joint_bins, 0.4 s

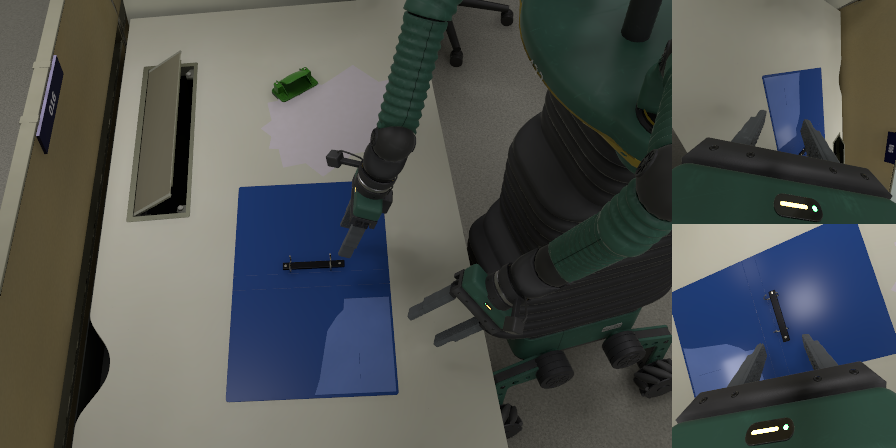R joints -22 70 13 79 -61 25 98, 576 54 88, 34 -2 -94, -31 -95 -9, 63. L joints 53 72 21 123 -34 -42 34, 495 291 103, 72 -18 -67, 51 -52 69, 61. Torso joints 755. Camera 778 928 1311, -12 -59 -80, -96 26 -5

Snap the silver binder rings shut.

122 141 128 117 88 139 154 143 144 155 129 102 70 131 137 141 127
